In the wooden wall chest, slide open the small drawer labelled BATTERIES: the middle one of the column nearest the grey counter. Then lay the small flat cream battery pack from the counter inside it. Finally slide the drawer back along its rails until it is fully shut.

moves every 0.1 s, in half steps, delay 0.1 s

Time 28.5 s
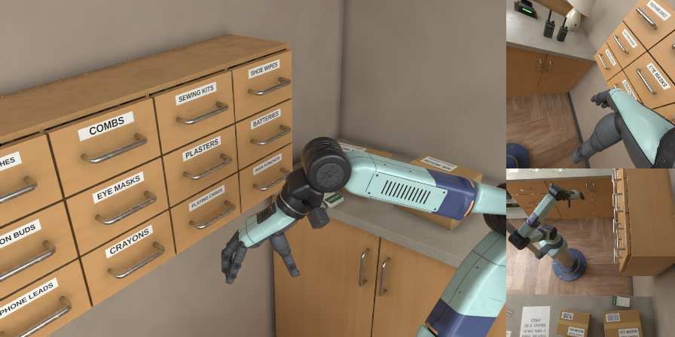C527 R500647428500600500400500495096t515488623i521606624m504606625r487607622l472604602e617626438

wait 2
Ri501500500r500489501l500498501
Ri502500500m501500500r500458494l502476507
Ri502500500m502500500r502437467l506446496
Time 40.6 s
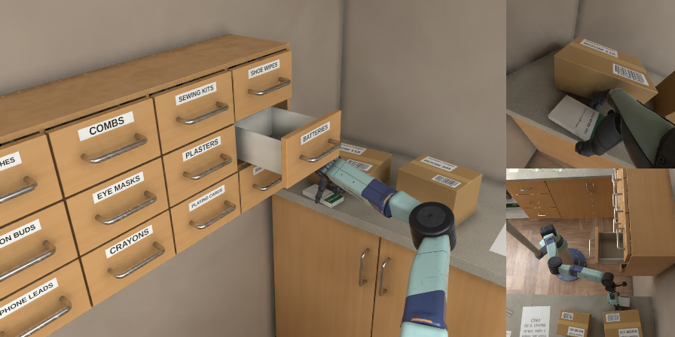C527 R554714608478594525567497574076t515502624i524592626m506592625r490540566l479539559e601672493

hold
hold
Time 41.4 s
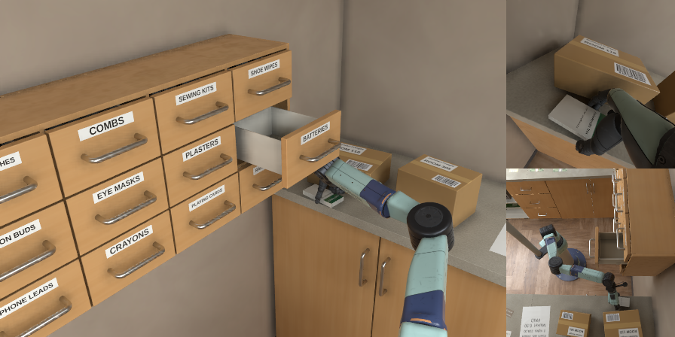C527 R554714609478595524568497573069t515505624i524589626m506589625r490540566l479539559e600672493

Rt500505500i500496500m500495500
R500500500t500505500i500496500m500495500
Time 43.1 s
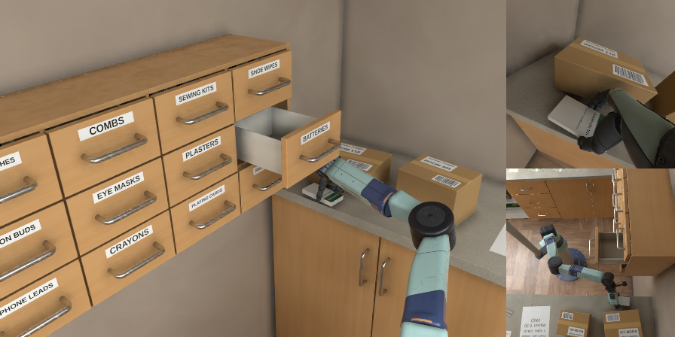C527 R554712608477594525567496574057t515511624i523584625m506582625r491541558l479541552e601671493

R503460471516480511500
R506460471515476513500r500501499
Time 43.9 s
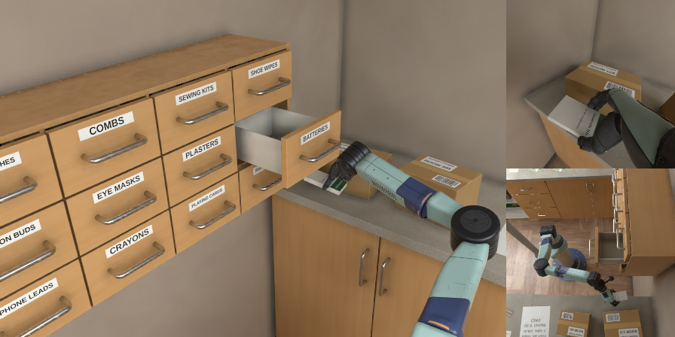C527 R556694600459586529544491590057t515511624i523584625m506582625r490542556l478541551e620668481

R506370466506460500500
R503362463503460497500
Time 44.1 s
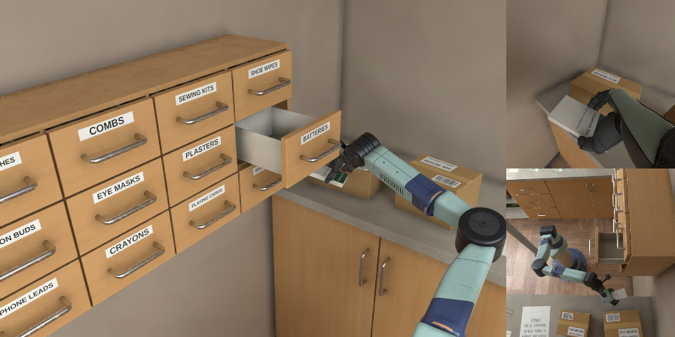C527 R556686597455586526534490593057t515511624i523584625m506582625r490542556l478541551e623668479

R500358463502460494500
R498358462501462493500e475472502
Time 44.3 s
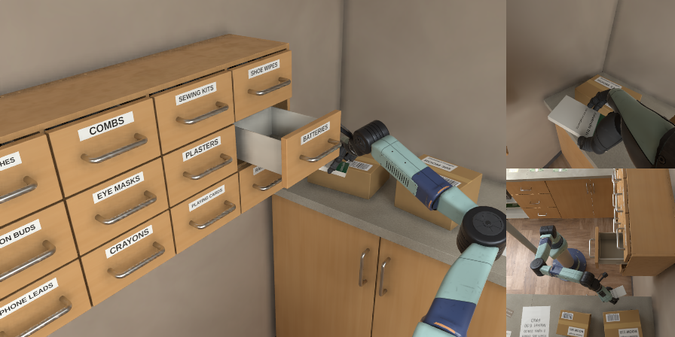C527 R557675594454586522524489596057t515511624i523584625m506582625r490542556l478541551e624666478

R496364462502464491500
R494370461502466491500
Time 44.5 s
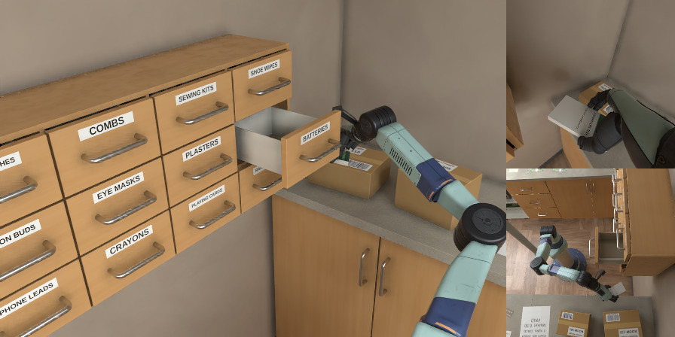C527 R557664591453587518514488598057t515511624i523584625m506582625r490542556l478541551e622664478

R493372459505468491500
R489368454506468490500
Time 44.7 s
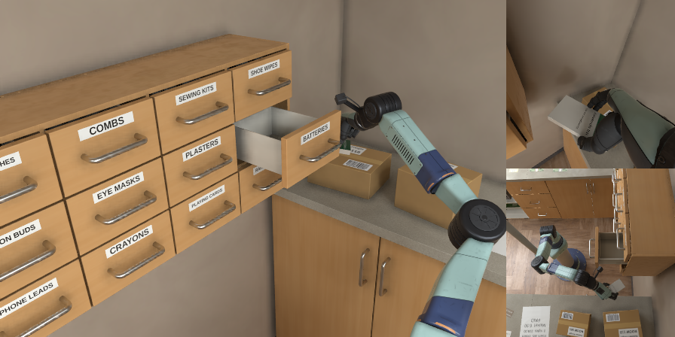C527 R556655588454588514505487599057t515511624i523584625m506582625r490542556l478541551e619662478

R489366451508468488500
R485362447508468488500
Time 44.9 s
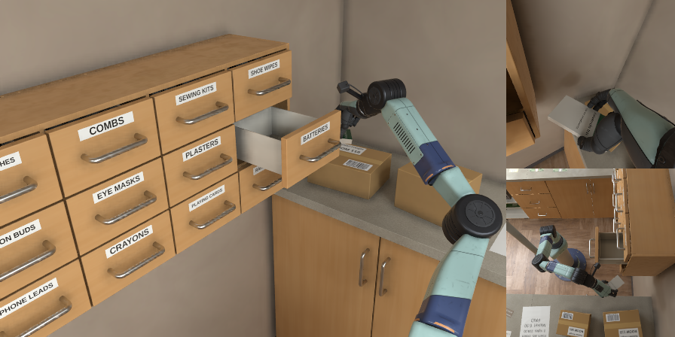C527 R556645585455589512497485599057t515511624i523584625m506582625r490542556l478541551e616658478

R483366446508468488500
R479372445508468488500
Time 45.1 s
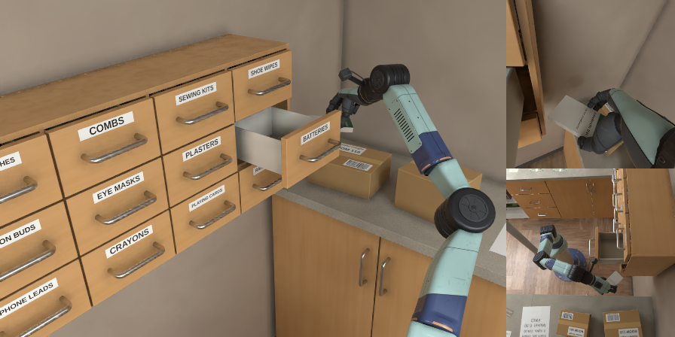C527 R555634581457590510488484598057t515511624i523584625m506582625r490542556l478541551e611653478

R476392448508472488500
R477416456508478488500
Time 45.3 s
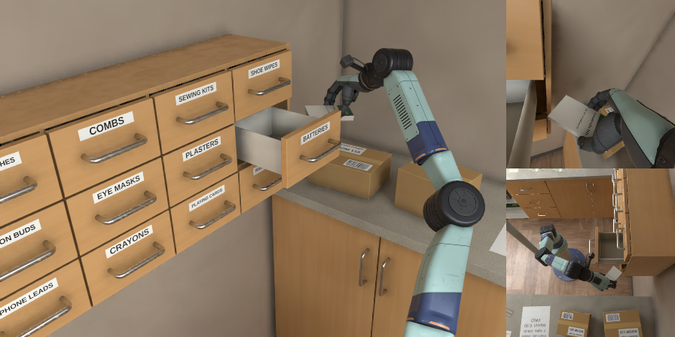C527 R553625577460591508479482596057t515511624i523584625m506582625r490542556l478541551e604648478

R483446470505486491500
R490472484
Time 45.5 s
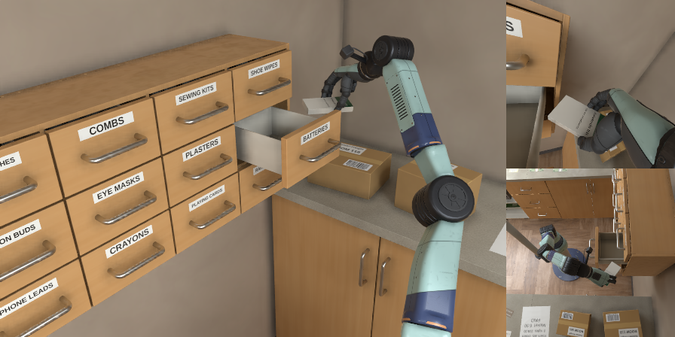C527 R552618573462592508473481594057t515511624i523584625m506582625r490542556l478541551e598644477

R495490493501496498500
hold
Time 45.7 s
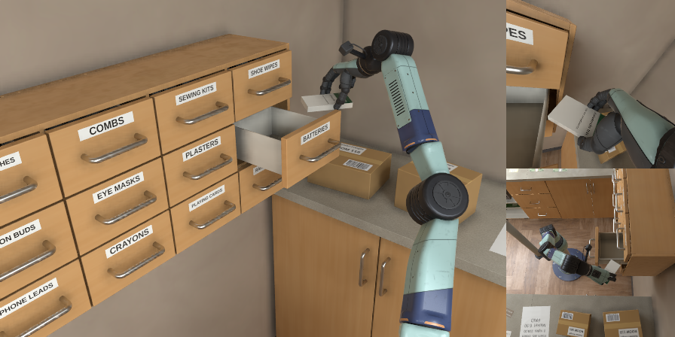C527 R551616572463593508471481594057t515511624i523584625m506582625r490542556l478541551e594642477

hold
R500500500
hold
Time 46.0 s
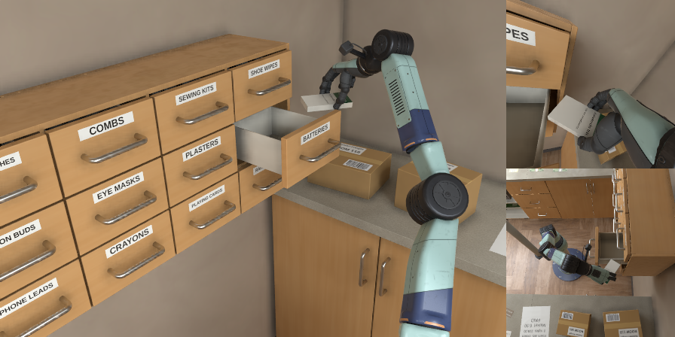C527 R551616572463593508470480593057t515511624i523584625m506582625r490542556l478541551e594642477

hold
R483490483502494494500
R465482467505488488500
R441478446510484479500
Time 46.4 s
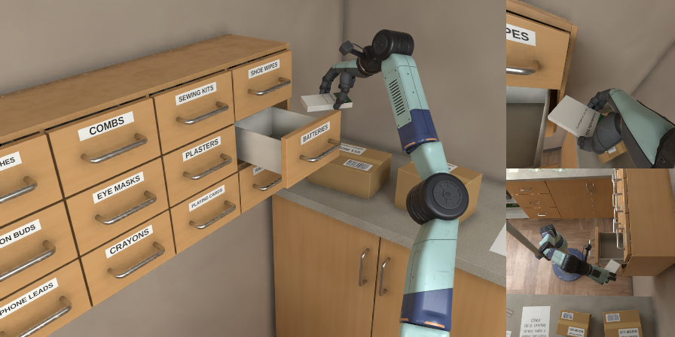C527 R551616572463593508470480593057t515511624i523584625m506582625r490542556l478541551e594642477

R427484438514484475500
R419496431518486473500e535490477
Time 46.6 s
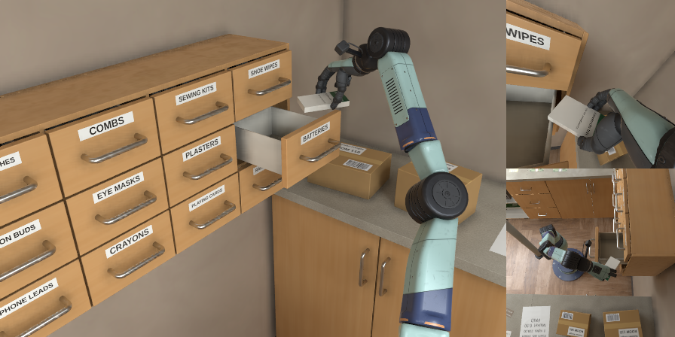C527 R547614568467594508465480592057t515511624i523584625m506582625r490542556l478541551e593640475

R418510427519490474500
R425522428518494476500
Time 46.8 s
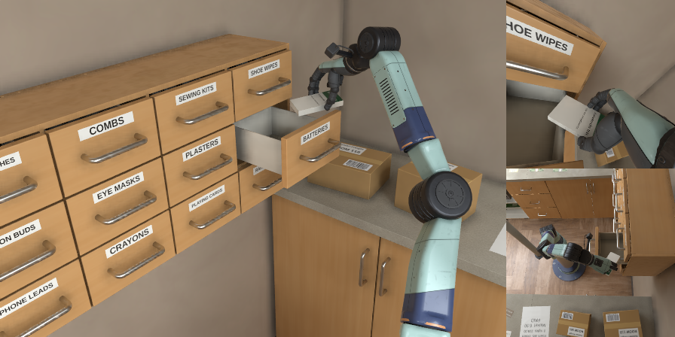C527 R541613563473596511460479589057t515511624i523584625m506582625r490542556l478541551e595639474

R431528430517498480500
R436530437516502485500
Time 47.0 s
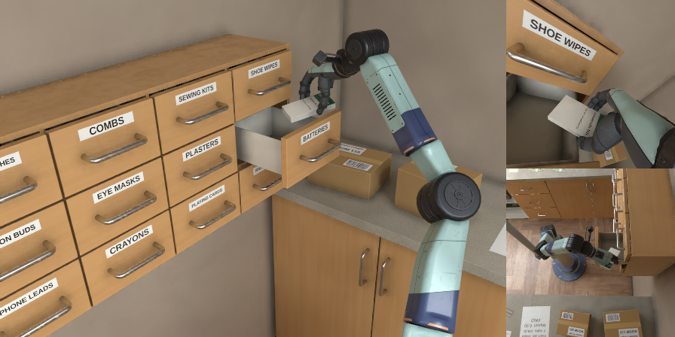C527 R535614558480597516457477587057t515511624i523584625m506582625r490542556l478541551e599639472

R436530443515506489500
R437532451511512493500
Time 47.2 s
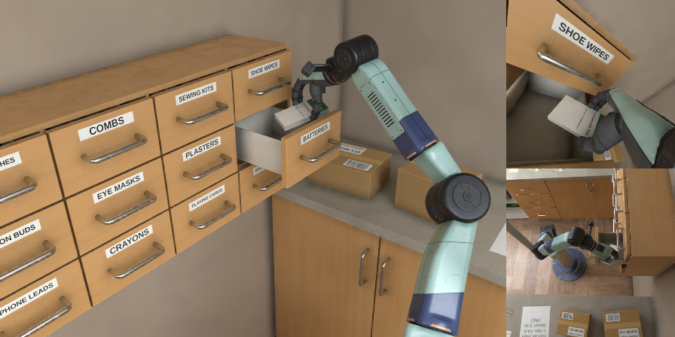C527 R530617553484597520456475586057t515511624i523584625m506582625r490542556l478541551e602638469

R439536458505518497500e504482477
R449538470500524500500
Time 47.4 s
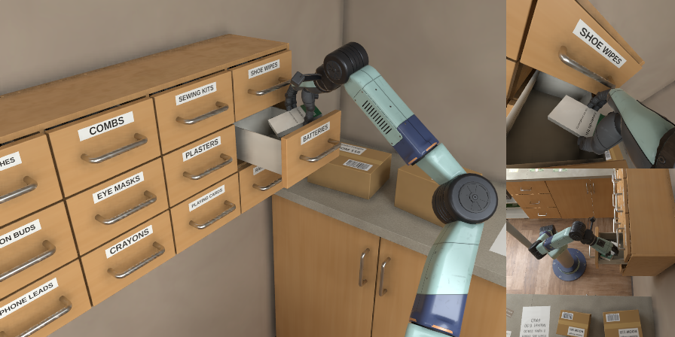C527 R526619549487596524457473586057t515511624i523584625m506582625r490542556l478541551e604636466

R463534482495526503500
R474532494490528505500
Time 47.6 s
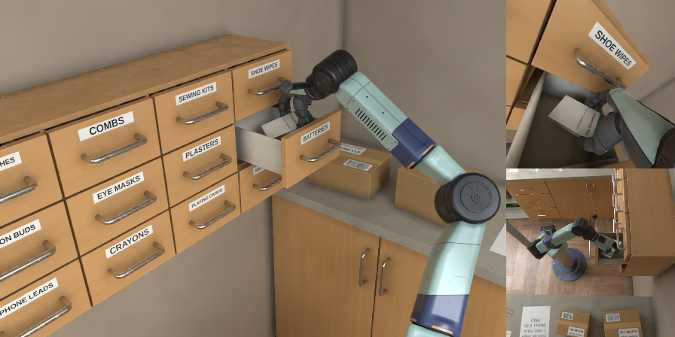C527 R521622546489596525462473588057t515511624i523584625m506582625r490542556l478541551e604635465

R482530503485528505500
R485528505482530506500
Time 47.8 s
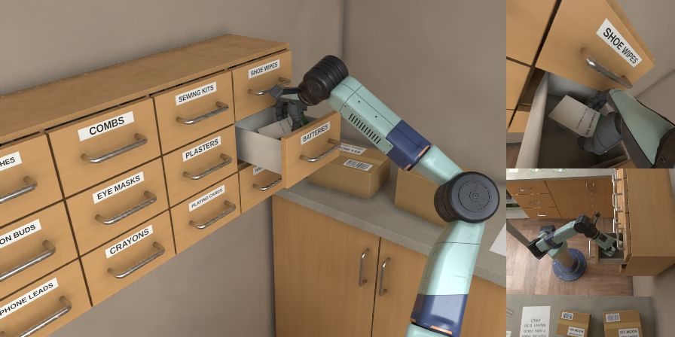C527 R519624545490597524469474591057t515511624i523584625m506582625r490542556l478541551e603634464

R488526508481530507500
R487526510479530506500
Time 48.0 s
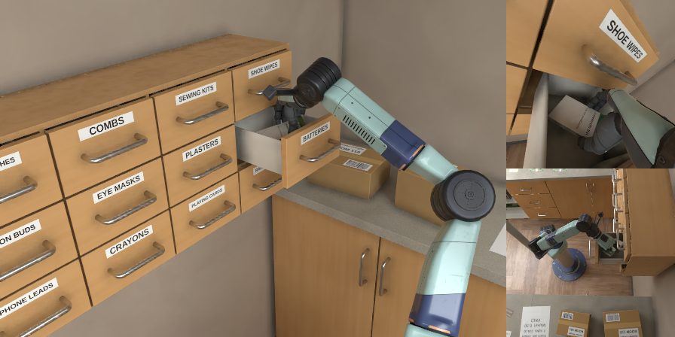C527 R518627546490597520476478594057t515511624i523584625m506582625r490542556l478541551e600633464

R487526512479530506500
R485526511479528506500
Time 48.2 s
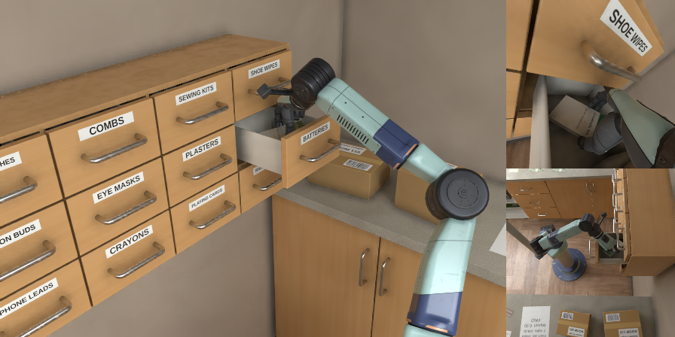C527 R517629546489598516484482597057t515511624i523584625m506582625r490542556l478541551e598632464

R487526512480528504500
R488528511483524504500
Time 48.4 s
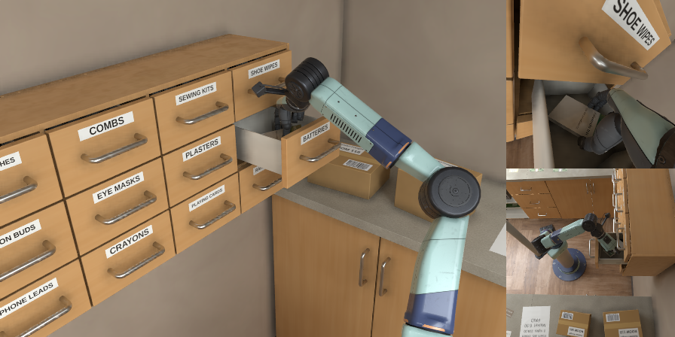C527 R516631547489599511492488599057t515511624i523584625m506582625r490542556l478541551e594632466

R489530509487520502500
R493536505
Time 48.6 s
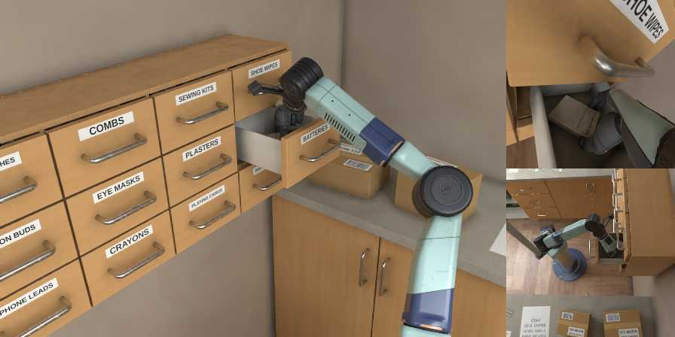C527 R515633548489599507499493600057t515511624i523584625m506582625r490542556l478541551e591632467

R496538502497504500500
R500530500
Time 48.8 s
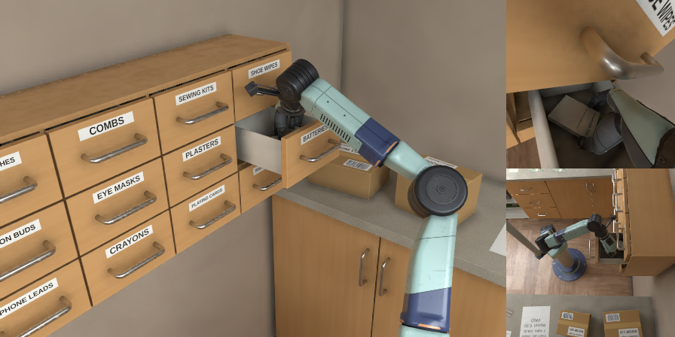C527 R514635548488599505503495600057t515511624i523584625m506582625r490542556l478541551e590632468

hold
Rt502519498i500491500m499490498r500501499
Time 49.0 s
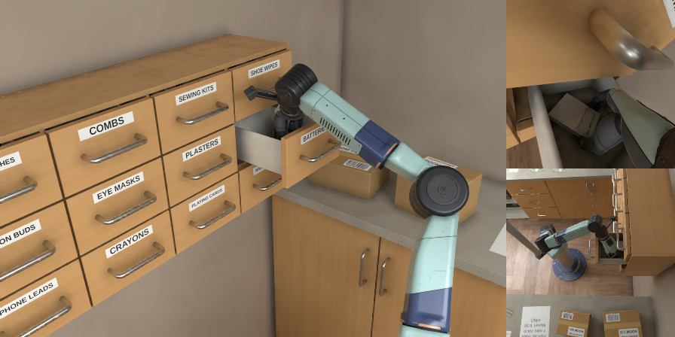C527 R514638548488599505504496600057t515511624i523584625m506582625r490542556l478541551e591632468

R500504500
hold
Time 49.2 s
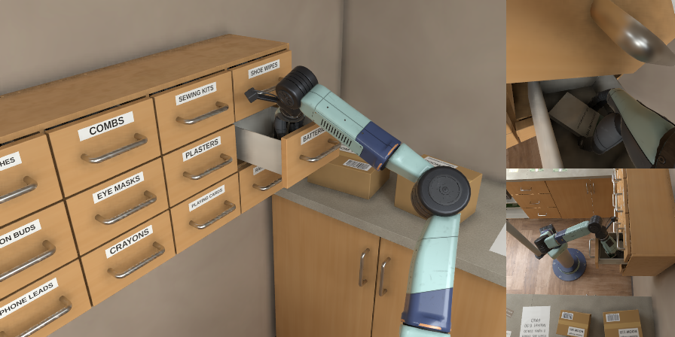C527 R514639548488599505503496600057t515511624i523584625m506582625r490542556l478541551e592633468

hold
R500500500t501515499i500493500m500492499
Rt500505500i500498500m500497500
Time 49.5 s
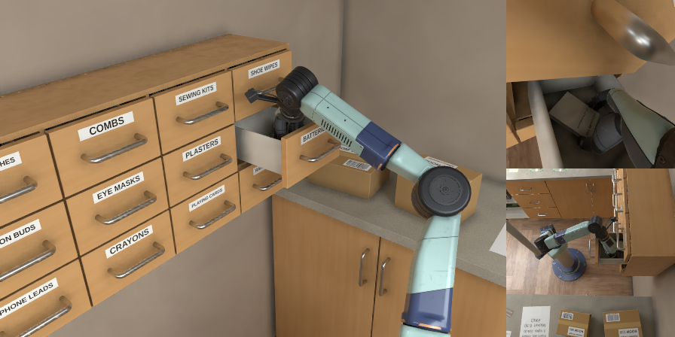C527 R514639548488599505503496600058t515511624i524584626m506583625r490543556l478541551e592633468

R500498500t500499500i500501500m500501500
Rt500497500i500503500m500503500
Rt500496500i500505500m500505500
Rt500494500i500506500m500506500r500498504l500499502
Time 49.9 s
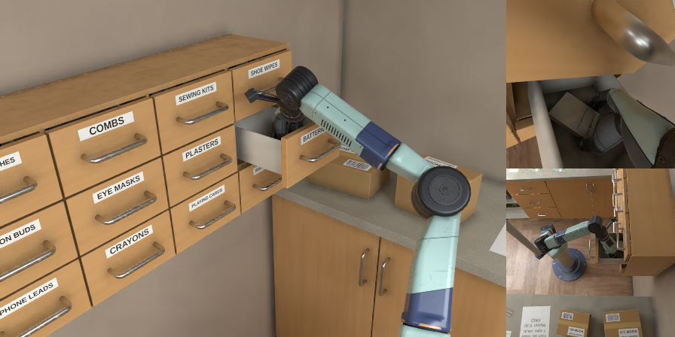C527 R514639548488599505503496600063t515508624i524587626m506585626r490543556l478541551e592633468

Rt500496500i500502500m500504500r500499503l500498505
Rr500498507l500499504
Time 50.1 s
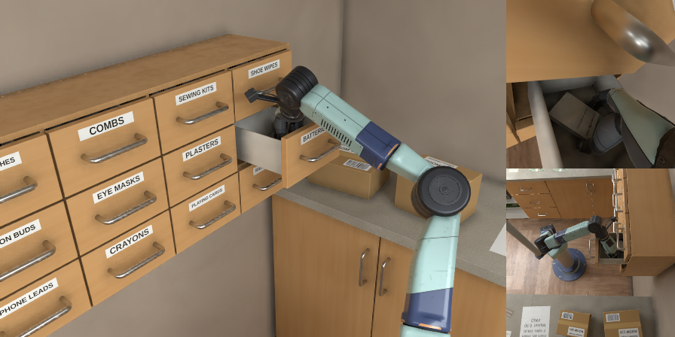C527 R514639548488599505503496600070t515505625i524591626m506589626r490542558l478541552e591633468

Rr500499504
Rl500500502
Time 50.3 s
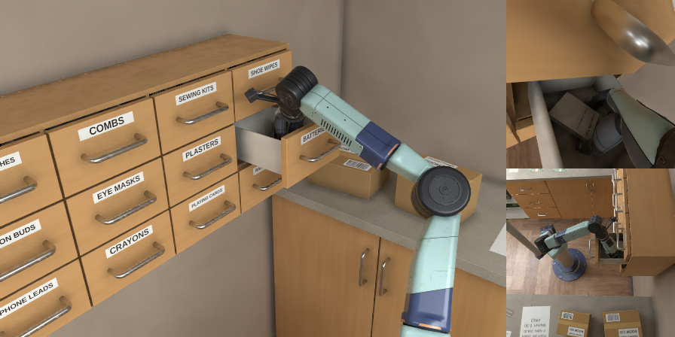C527 R514639548488599505503496600071t515504624i524590626m506590626r490541561l478540555e591633468

R500496500r500500502
R501480498500498500500e493502505
